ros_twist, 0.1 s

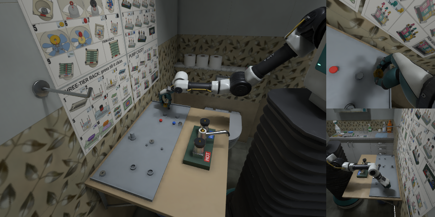R 581 -445 60, 0 1 -100, 86 -51 -1, 25, tips 15 26 124, 24 66 126, 6 66 125, -10 42 56, -22 42 51. Base. Camera 500 485 638, 9 -83 -55, -100 -8 -3

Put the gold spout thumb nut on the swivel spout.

twist: {linear: {x: -0.003, y: 0.008, z: 0.007}, angular: {x: -0.02, y: -0.01, z: 0.00}}
gripper: {position: 0.010}
thumb: {thumb_x: 0.000, thumb_y: 0.000, thumb_z: 0.000}
index: {index_x: 0.000, index_y: 0.000, index_z: 0.000}
middle: {middle_x: 0.000, middle_y: 0.000, middle_z: 0.000}
ring: {ring_x: 0.000, ring_y: 0.000, ring_z: 0.000}
little: {little_x: 0.000, little_y: 0.000, little_z: 0.000}
cmd_vel: {linear: {x: -0.070, y: 0.160}, angular: {z: -0.01}}
